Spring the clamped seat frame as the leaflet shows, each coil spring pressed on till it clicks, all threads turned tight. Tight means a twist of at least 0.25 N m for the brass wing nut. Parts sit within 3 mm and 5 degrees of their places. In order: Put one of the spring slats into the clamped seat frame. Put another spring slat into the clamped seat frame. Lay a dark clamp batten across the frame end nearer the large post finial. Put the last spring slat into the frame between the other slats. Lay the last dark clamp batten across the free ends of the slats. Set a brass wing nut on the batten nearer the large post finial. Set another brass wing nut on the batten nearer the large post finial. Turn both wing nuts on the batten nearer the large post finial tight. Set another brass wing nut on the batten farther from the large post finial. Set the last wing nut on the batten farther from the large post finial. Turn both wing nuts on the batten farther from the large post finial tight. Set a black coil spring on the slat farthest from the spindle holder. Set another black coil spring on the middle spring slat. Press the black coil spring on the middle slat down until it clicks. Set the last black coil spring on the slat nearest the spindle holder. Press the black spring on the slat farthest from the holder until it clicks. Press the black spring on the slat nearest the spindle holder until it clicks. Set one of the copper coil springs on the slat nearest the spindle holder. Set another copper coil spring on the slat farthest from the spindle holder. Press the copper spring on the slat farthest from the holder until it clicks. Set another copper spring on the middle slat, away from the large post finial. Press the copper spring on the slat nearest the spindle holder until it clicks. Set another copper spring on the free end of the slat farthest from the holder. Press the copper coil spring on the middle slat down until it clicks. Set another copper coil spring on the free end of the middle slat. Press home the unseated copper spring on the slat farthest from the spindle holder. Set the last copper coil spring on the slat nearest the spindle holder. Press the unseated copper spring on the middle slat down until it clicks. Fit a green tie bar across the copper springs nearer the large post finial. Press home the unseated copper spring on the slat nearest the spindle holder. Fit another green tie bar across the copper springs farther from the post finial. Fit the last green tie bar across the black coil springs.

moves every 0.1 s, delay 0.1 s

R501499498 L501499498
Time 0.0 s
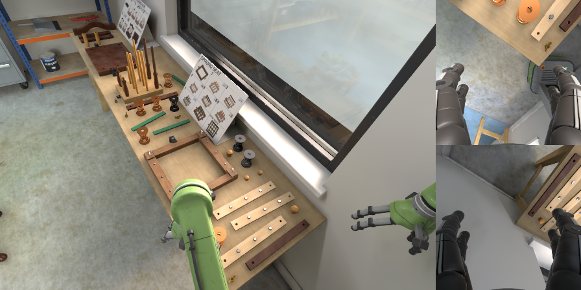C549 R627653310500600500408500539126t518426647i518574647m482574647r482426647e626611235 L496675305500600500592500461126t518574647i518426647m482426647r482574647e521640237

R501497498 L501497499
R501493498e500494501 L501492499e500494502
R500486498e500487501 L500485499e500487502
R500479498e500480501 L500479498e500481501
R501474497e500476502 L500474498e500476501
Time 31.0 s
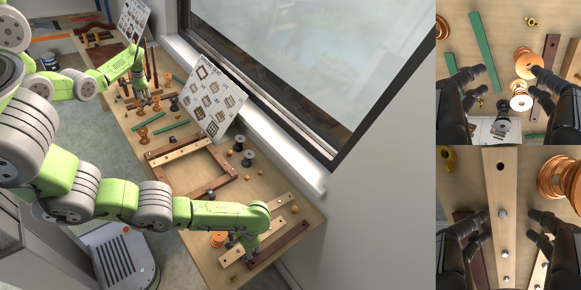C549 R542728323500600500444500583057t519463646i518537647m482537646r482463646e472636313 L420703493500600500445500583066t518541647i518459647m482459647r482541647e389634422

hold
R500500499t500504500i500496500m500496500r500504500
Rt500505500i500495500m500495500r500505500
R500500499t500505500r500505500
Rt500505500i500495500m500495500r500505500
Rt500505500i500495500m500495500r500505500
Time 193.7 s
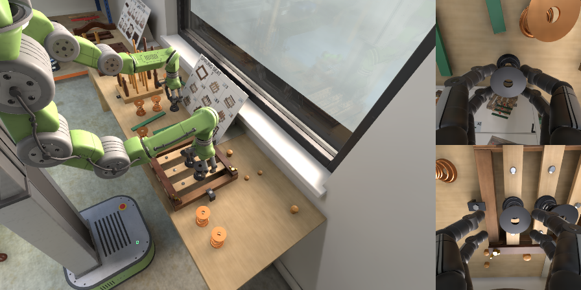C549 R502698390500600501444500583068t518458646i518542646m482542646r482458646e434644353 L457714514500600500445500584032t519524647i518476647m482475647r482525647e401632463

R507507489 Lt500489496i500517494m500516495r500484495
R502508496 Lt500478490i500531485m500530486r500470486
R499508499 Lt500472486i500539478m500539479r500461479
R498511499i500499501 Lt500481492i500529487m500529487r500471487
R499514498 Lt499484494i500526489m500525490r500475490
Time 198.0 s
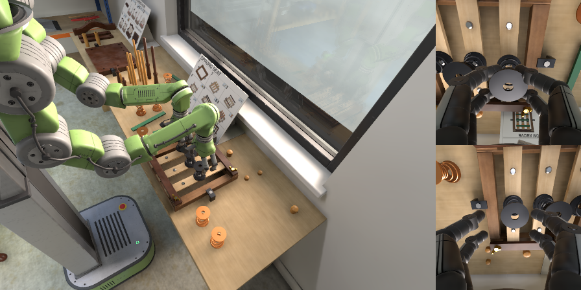C549 R501694391500600500445500583067t518458647i518542647m482542646r482458646e434643354 L477700427500600500445500584018t519516644i518483645m482482644r482518644e399641426

L499512500i501532483m501533483r501467483
L499512500i501532483m501533483r501468483
L500507500i501532483m501533482r501468483
L499504500i501532483m501533482r501468483
L499503500i501532483m501533482r501468483
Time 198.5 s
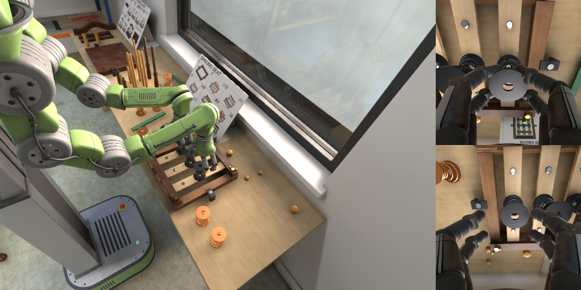C549 R501694391500600500445500583067t518458647i518542647m482542646r482458646e434643354 L477705427500600500445500584018t519516644i518483645m482482644r482518644e400642426

Li502532483m502533482r502468483
Li502532483m502533482r502468483
Li502532483m502533482r502468483
Li502532483m502533482r502468483
Lt499485493i501524489m501524489r501476489
R499499500 L499500500t500495499i500507498m500508498r500493498
L499501500t500501500i500499500m500499500r500501500
L498500501t500501500i500499500m500499500
Lt499501500i500499500m500499500r500501500
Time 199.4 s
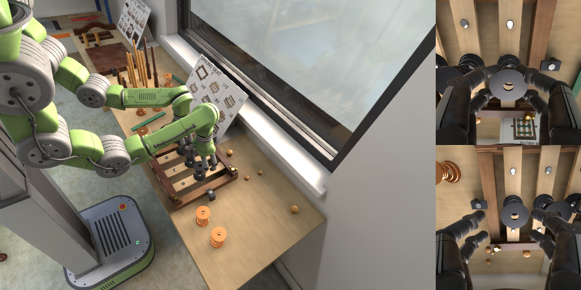C549 R501694391500600500445500583067t518458647i518542647m482542646r482458646e434643354 L477706427501600500445500584021t520518645i518481645m482481645r482520645e400642426

L499498500t499502500i500498500m500498500r500501500
L499496500t499507500i500493500m500494500r500506500
L499494500t499516501i500484501m500485501r500515501
L498491501t499522501i500477501m500477501r500523501
L498485500t500516501i500483501m500483501r500517501
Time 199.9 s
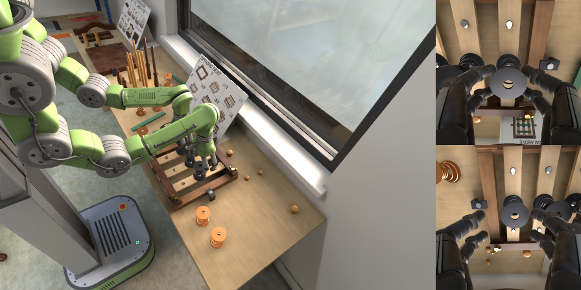C549 R501694391500600500445500583067t518458647i518542647m482542646r482458646e434643354 L477704427500600500445500584044t519530646i518470646m482471646r482529646e399642426

L497481502i500491500m500491500r500509500
L492483510i500498500m500498500r500502500
L486490518
L484497521
L486502518
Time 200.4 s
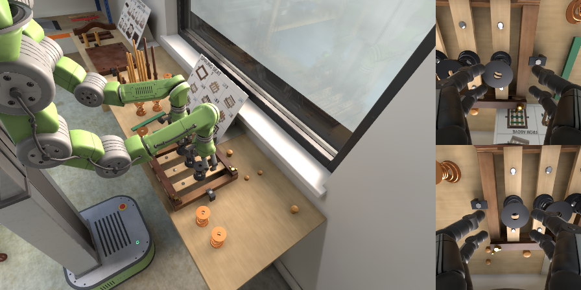C549 R501694391500600500445500583067t518458647i518542647m482542646r482458646e434643354 L473697433501600500445501584069t519542646i518458646m482458646r482542646e396642428

L491507511500499501500
L496509503
L499509500
L499510500
L498513501
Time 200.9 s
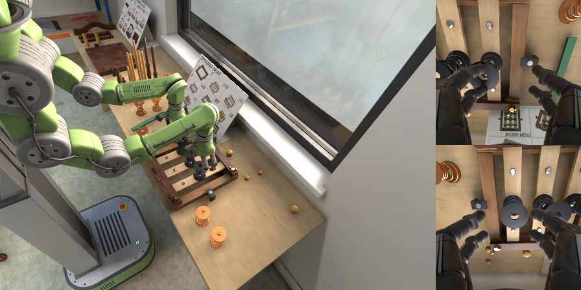C549 R501694391500600500445500583067t518458647i518542647m482542646r482458646e434643354 L471699435501600499445501583068t519542646i518459646m482459646r482542646e394643429

L498515501m500499501
L498515501
Li500497502
Lm500497502
R501501501 L497512501i500497503m500496502
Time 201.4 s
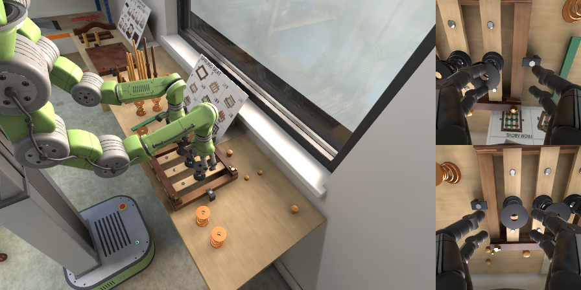C549 R500694391500600500445500583067t518458647i518542647m482542646r482458646e434643354 L472700435503600497445504583066t519542646i518460645m482460645r482542646e394643429

R497500504 L497503501i500496503
R492500508 L497493502i500496503m500496502
R483500513 L496489505m500497502
R473499518 L494485510m500500501
R462498525 L486485519i500502499m500502499
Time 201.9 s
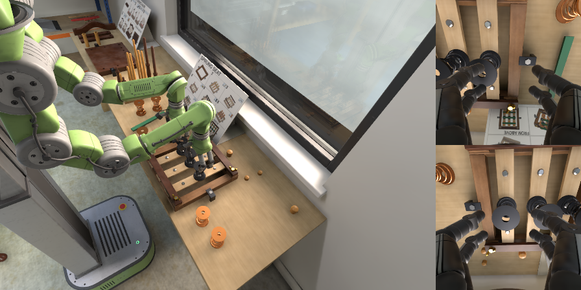C549 R495694396500600500445500583067t518458647i518542647m482542646r482458646e431644354 L471697438500600499444501583071t519542646i518455648m482456648r482542646e394643429

R455498530 L481486529
R451499534 L475492541
R450500536 L472498549
R450500537 L469501554
R450500537 L469500555
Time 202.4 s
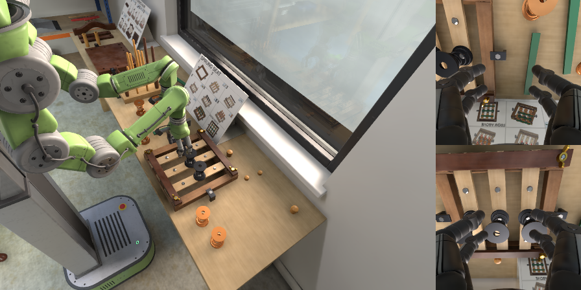C549 R474694412501600499445501583067t518458647i518542647m482542646r482458646e425646355 L460693456500600499444501583069t519542646i518458647m482458647r482542646e388643433

R450500537 L469500556
R450499536 L469500555
R449500535 L468499555
R450500535 L468500554
R452502535 L469502554
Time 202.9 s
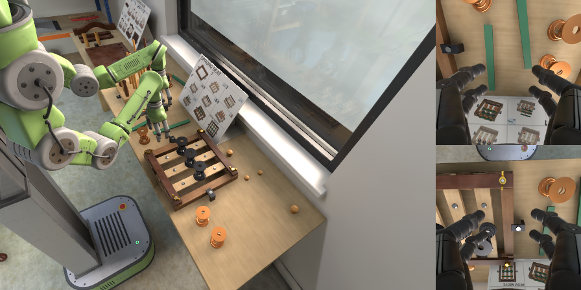C549 R446694434501600499445501583067t518458647i518542647m482542646r482458646e420646363 L444693489500600499444501583069t519542646i518458647m482458647r482542646e383643443

R455505533 L471507551
R462513528 L475514544
R470519521 L481520533
R480518514 L487519521
R488512508 L492514512
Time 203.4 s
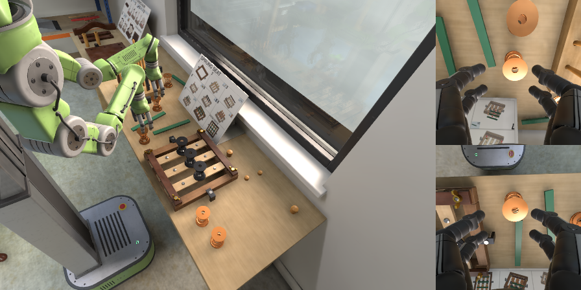C549 R429701448501600499445501583067t518458647i518542647m482542646r482458646e417646372 L433701510500600499444501583069t519542646i518458647m482458647r482542646e382642452

R495506502 L496507504
hold
hold
hold
hold
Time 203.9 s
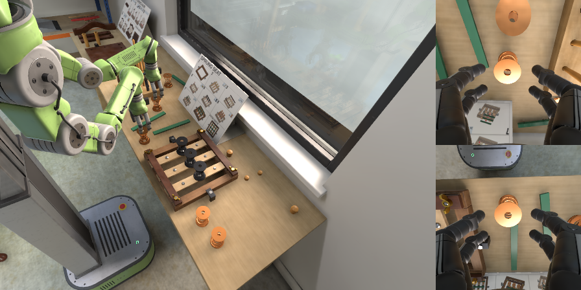C549 R428702448500600500445500583067t518458647i518542647m482542646r482458646e417646372 L432703511500600500444500583069t519542646i518458647m482458647r482542646e382642452

hold
L501499499
L501499498
hold
hold
hold
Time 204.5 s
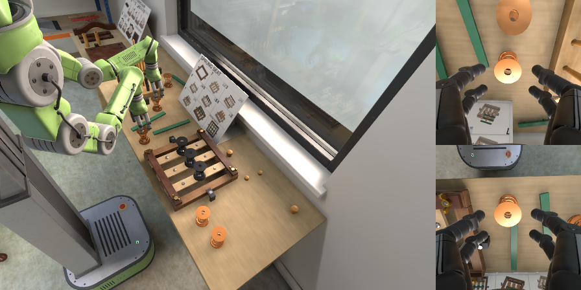C549 R428702449500600500445500583067t518458647i518542647m482542646r482458646e417646372 L432703511500600500444500583069t519542646i518458647m482458647r482542646e382642452

R500510498t500503500i500497499m500497500r500504500 L501508499t500497500i500503499m500503500r500496500
R500519498t500505500i500495499m500495500r500505500 L502517499500501500500t500495500i500505499m500505500r500495500
R500523498t500505500i500495500m500495500r500505500 L501521499i500505500m500505500
R500519499t500505500i500495500m500495500r500505500 L500519499t500495500i500505500m500505500r500495500
R500514498501500500500t500505500i500495500m500495500r500505500 L500514499t500495500i500505500m500505500r500495500
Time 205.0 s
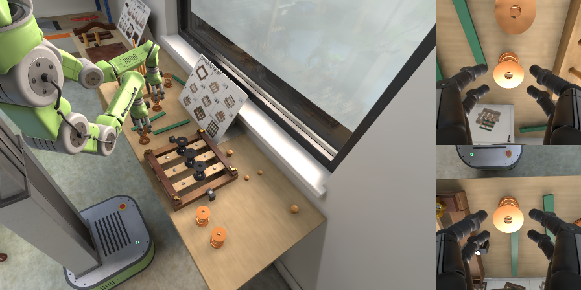C549 R428710448500600499445500583058t518463647i518537646m482538646r482462646e417647372 L433709511500600499445500584060t519538646i518462646m482462647r482538646e383643453

R500510498t500505500i500495500m500495500r500505500 L499510498t500495500i500505500m500505500r500495500
R500505498t500505500i500495500m500495500r500505500 L500505498t500495500i500505500m500505500r500495500
R500503499t500505500i500495500m500495500r500505500 Lt500495500i500505500m500505500r500495500
Rt500505500i500495500m500495500r500505500 L500499499t500495500i500505500m500505500r500496500
R500500499t500505500i500495500m500495500r500505500 Lt500495500i500505500m500505500r500496500
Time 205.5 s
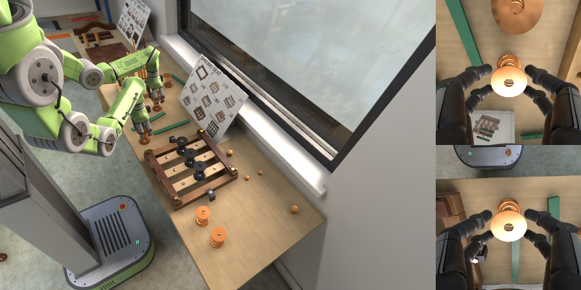C549 R428714448500600500445500583044t518470647i518530646m482531647r482469646e417647372 L433713511500600500445500584045t519530647i518469646m482469647r482531646e383644453

Rt500505500i500495500m500495500r500505500 Lt500495500i500505500m500505500r500496500
Rt500505500i500495500m500495500r500505500 Lt500495500i500505500m500505500r500496500
Rt500505500i500496500m500495500r500505500 Lt500495500i500505500m500505500r500496500
Rt500499500i500501500m500495500r500505500 Lt499500500i500500501m500505500r500499500
Rt500499500i500501500m500501500r500505500 Lt500501500i500499500m500505500r500501500
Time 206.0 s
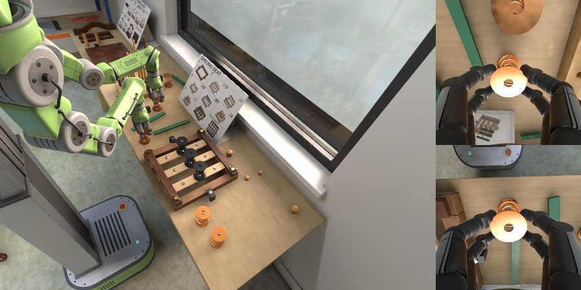C549 R428714448500600500445500583033t518476647i518525647m482525647r482476646e417647372 L433714511500600500445500584034t519524647i518474647m482475647r482527646e383644453

Rt500506498i500493498m500493498r500506498 Lt500489496i500516495m500514495r500486496
Rt500518494i500477492m500478492r500520492 Lt500479493i500528489m500525490r500473491
Rt500523491i500469487m500469487r500528487 Lt500481493i500525490m500523490
Rt500521492i500471488r500527488 Lt499481493i500525490m500526489r500474490
Ri500472489r500526489
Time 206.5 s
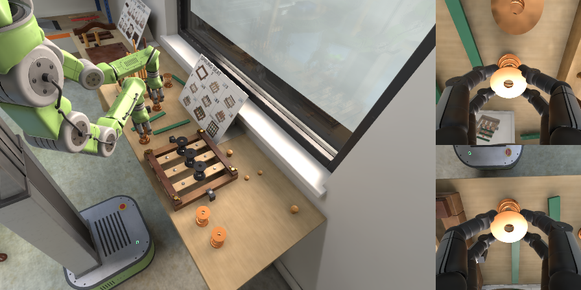C549 R428714448500600500445500583029t519478646i518524646m482523646r482480645e417647372 L433714511500600500445500584026t519520646i518478646m482479646r482522645e383644453

Rm500472489 Lt499482493r500476491
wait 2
R500498499
R501494498
R503488497
R510477494 L500494498
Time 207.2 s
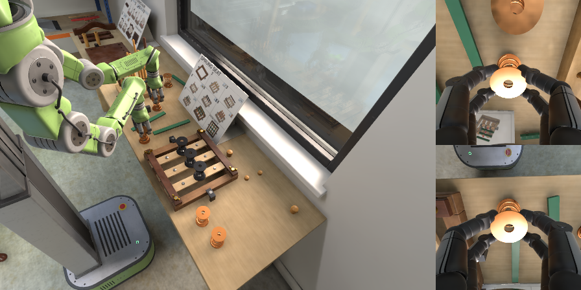C549 R429712448500600500445500583029t519478646i518523646m482523646r482480645e417647371 L433714511500600500445500584026t519520646i518479646m482479646r482522645e383644453

R519466491 L501487495
R531456488t500522491i500468486m500469486r500529487 L506476489501500500500
R542451486t500525489i500465483m500465483r500532484 L510467480
R552450484t499528488i500462481m500462481r500535482 L517459470t499480491i500529487m500530486r500473488
R558454484t499527487m500463481 L522458460t499477489i500533484m500533483r500469485
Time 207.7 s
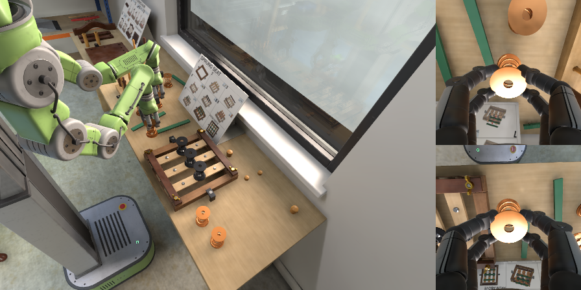C549 R446691442500600501445499583028t519479646i518523646m482521646r482481645e422644369 L437701504500600501445499583025t519520646i518479646m482479646r482521645e382643448

R562462485 L527464452t499475488i500536482m500536481r500466483
R563472486 L530474447
R563484485 L531486444i500535482m500536481
R562492485 L531494444
R561497483 L530499444
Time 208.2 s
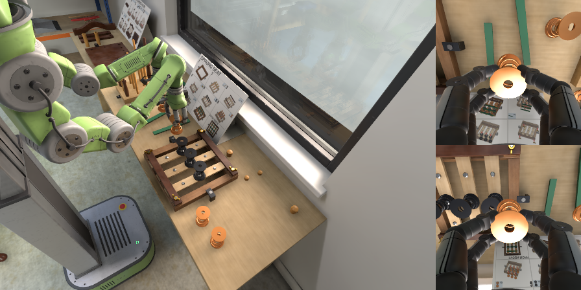C549 R477679434499600501445499583028t519479646i518523646m482521646r482481645e435637373 L451690477500600501445499583024t519519645i518479645m482480645r482521645e385642440

R561499481 L529499447e512497487
R559506476 L525499455e511496490
R556512472 L520499464
R550524466 L513500474
R543533462 L507499484
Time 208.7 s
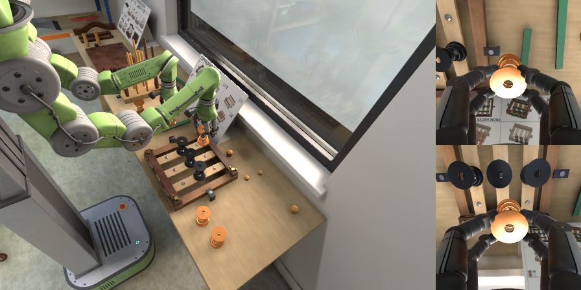C549 R506684420499600500445499583028t519479646i518523646m482521646r482482645e448635372 L462690456499600501445499584024t519519645i518479645m482480645r482521645e389641434

R531538461 L502499492
R520536465
R509527475
R503517484r500533483
R500507492
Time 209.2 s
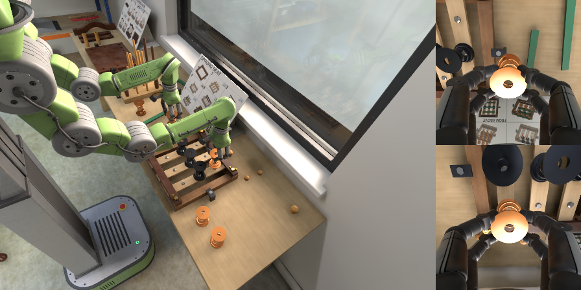C549 R516699405499600500445499583028t519479646i518523646m482521646r482481645e450639365 L463690454500600500445500584024t519519645i518479645m482480645r482521645e390642434

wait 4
L499499500
R498499500
hold
R498499500 L498499500
hold
hold
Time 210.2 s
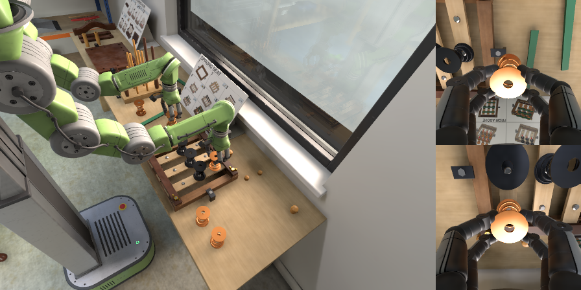C549 R516700404500600500445500583028t519479646i518523646m482521646r482481645e449639364 L463690454500600500445500584024t519519645i518479645m482480645r482521645e390642434

R499502500
R499506500i501461480m501464481r501533484
R499507500
R499505500
R499504499
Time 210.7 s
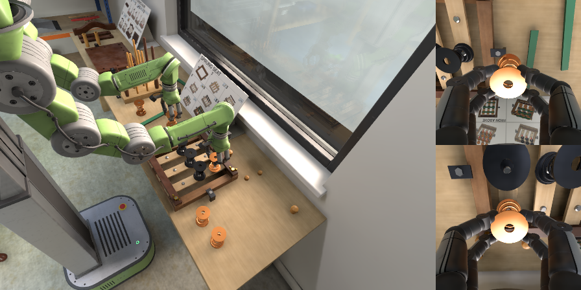C549 R516703405500600500445500583028t519479646i518523646m482521646r482481645e450640364 L463690454500600500445500584024t519519645i518479645m482480645r482521645e390642434

R499503499
R499502500
hold
hold
hold
R498500499t500514495i500479493m500480493r500517494
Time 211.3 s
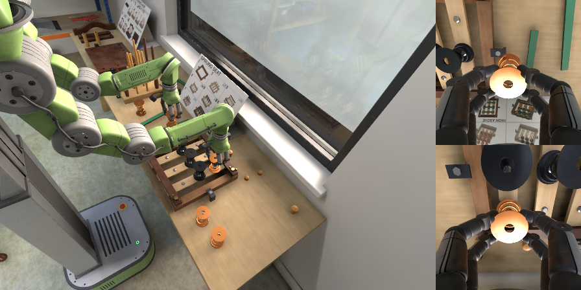C549 R516704405500600500445500583029t519478646i518524646m482521646r482481645e450640364 L463690454500600500445500584024t519519645i518479645m482480645r482521645e390642434

R498501499t500501500i500499500m500499500r500501500
Rt500499500i500501500m500501500r500499500
R499500499t500499500i500501500m500501500r500499500
R498498500t500499500i500501500m500501500r500499500 Li501535482m501536480r501467483
R499497500t500498500i500502500m500502500r500498500
R499495500t500491500i500509500m500509500r500489500
R499492500t499483500i500516500m500517500r500483501
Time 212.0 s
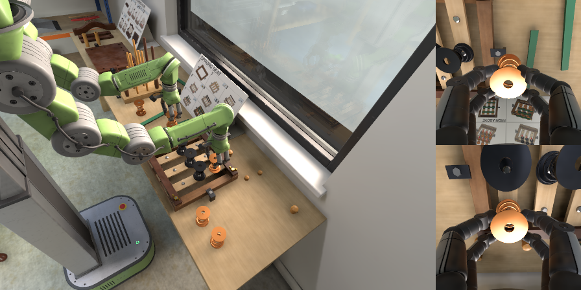C549 R516704405500600500445500583035t519475646i518527646m482524646r482479645e449640364 L463690454500600500445500584024t519519645i518479645m482480645r482521645e390642434

R498487500t500484500i500515500m500518500r500482501
R500485498t500490500i500509500m500511500
R505486490t500497500i500503500
R511490482
R514496479
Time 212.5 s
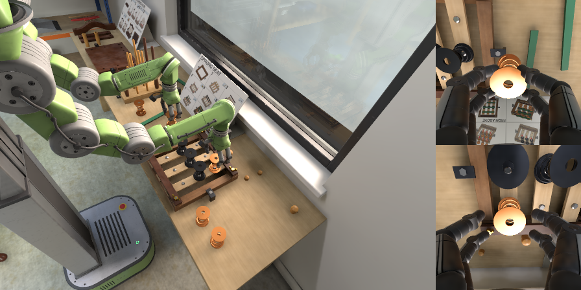C549 R517698402500600500445500583068t519458646i518542646m482542646r482459647e450639363 L463690454500600500445500584024t519519645i518479645m482480645r482521645e390642434

R513501481r500499500 Li501535483m501536481r501467484
R507506488
R502509495
R499509499
R498510499 Li501535483m501536481r501467484
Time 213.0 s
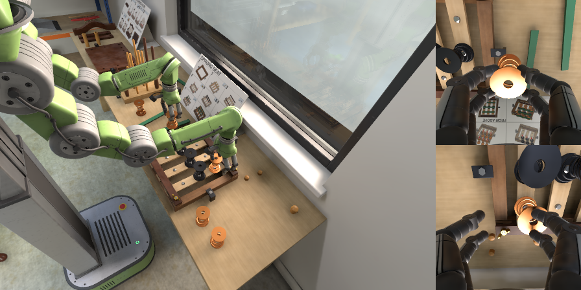C549 R522699396500600501445499583068t518458646i518542646m482542646r482458647e452639362 L463690454500600500445500584024t519519645i518479645m482480645r482521645e390642434

R498512499i500500501 Li501535483m501536481r501467484
R499515499m500500501 Li501535483m501536481r501467484
R499515499i500500502 Li501535483m501536481r501467484
R499515499 Li501535483m501536481r501467484
Rm500501502 L502500501i501535483m501536481r501467484
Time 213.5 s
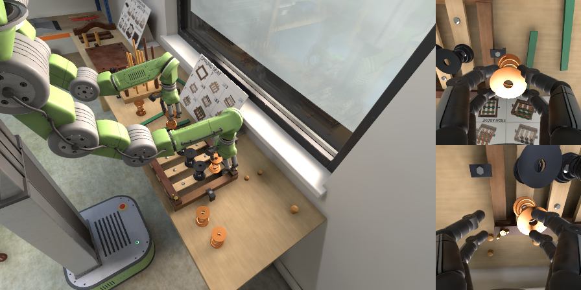C549 R522700396499600503444497583067t518458646i518542645m482541645r482458647e453638361 L462689454500600500445500584024t519519645i518479645m482480645r482521645e390641434

R498513499i500501503 Li501535483m501536481r501467484
R498504499 Li501535483m501536481r501467484
R498495498i500501503 Li501535483m501536481r501467484
R497491496 Li501535483m501536481r501467484
R496487491i500501501 Li501535483m501536481r501467484
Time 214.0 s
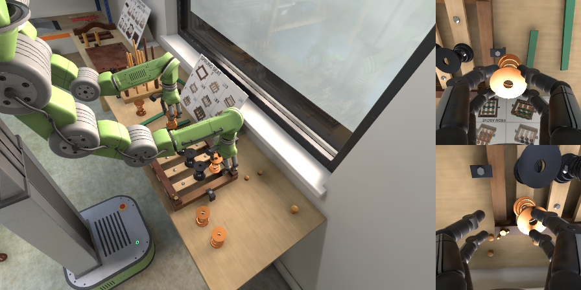C549 R522699396499600502445498583068t518458646i518542648m482542647r482458647e452639361 L463690455500600500445500584024t519519645i518479645m482480645r482521645e390642434

R493485482i500500499 Li501535483m501536481r501467484
R492484474m500499499 Li501535483m501536481r501467484
R491490466 Li501535483m501536481r501467484
R491498462i500500499e486502484 Li502535483m501536481r501467484e502500501
R492508463 Li502535483m501536481r502467484
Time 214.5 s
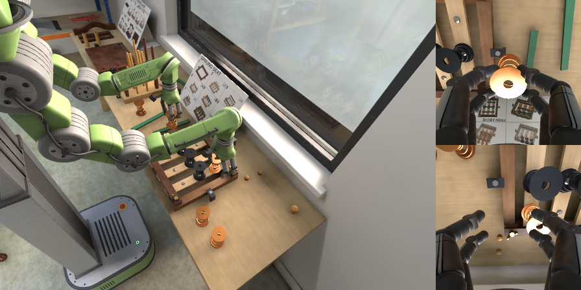C549 R518693384501600501445500583068t518458646i518542647m482541647r482458647e446641355 L463689454500600500445500584024t519519645i518479645m482480645r482521645e390642434

R493513470 Li502535483m501536481r502467484
R494513479 Li502535483m501536481r502467484
R496510487 Li502535483m502536481r502467484
R497505494 Li502535483m502536481r502467484
Li502535483m502536481r502467484
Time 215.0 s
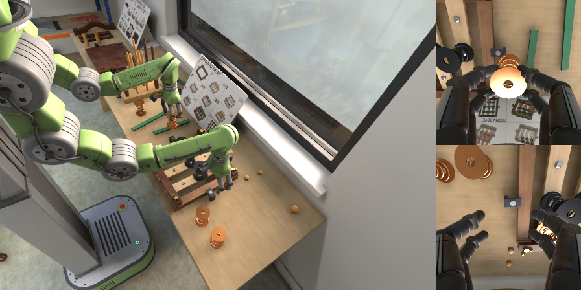C549 R516698372500600501445499583068t518458646i518542647m482541646r482458647e441643351 L463690454500600500445500584024t519519645i518479645m482480645r482521645e390642434

Li502535483m502536481r502467484
Li502535483m502536481r502467484
Li502535483m502536481r502467484 B499499500
Li502535483m502536480r502467483 B492495500
R499499499 Li502535483m502536480r502467483 B479486500
